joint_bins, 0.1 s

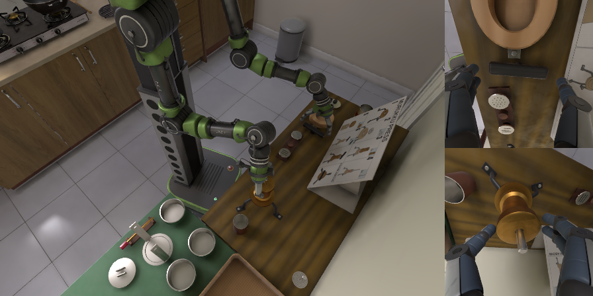R joints 4 -5 118 -32 -95 -101, 470 -285 1060, 21 13 -97, -8 99 11, 77, tips 0 -48 145, 12 47 147, -12 47 146. L joints -2 10 79 15 -51 157, 593 177 933, 0 0 -100, 94 -35 0, 126, tips 0 74 145, 12 -73 147, -12 -73 147. Torso joints 823. Base. Camera 516 -705 1901, -25 50 -83, 91 41 -3

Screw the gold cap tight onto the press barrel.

135 128 128 151 141 85 158 128 128 128 128 128 128 128 128 128 128 128 128 128 128 128 255 128 128 128 128 128 128 128 128 128 128 128 128 128
